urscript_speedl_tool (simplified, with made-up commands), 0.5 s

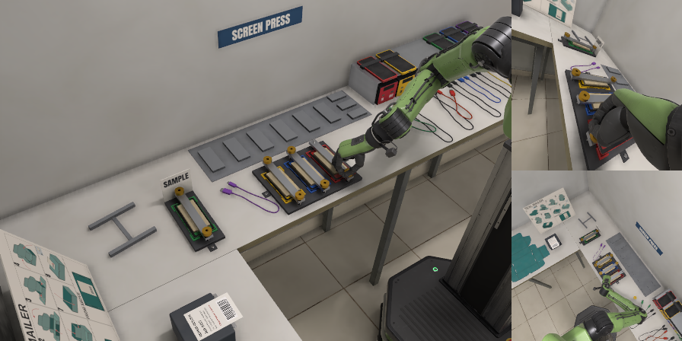R 271 1077 1085, 0 100 -1, -98 0 21, 0, tips 26 51 117, 22 56 123, 6 62 124, -11 43 56. Base. Camera 1128, 0 70 71, 100 1 0

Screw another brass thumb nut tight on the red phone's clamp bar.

speedl(in_tool([0.001, 0.000, 0.001, 0.05, 0.04, 0.28]), a=5)
rq_move(255)
set_thumb([-0.007, -0.002, 0.004])
set_index([0.000, -0.006, -0.001])
set_middle([0.000, -0.003, 0.002])
set_ring([0.000, 0.000, 0.000])
set_base([0.000, 0.000, 0.000])
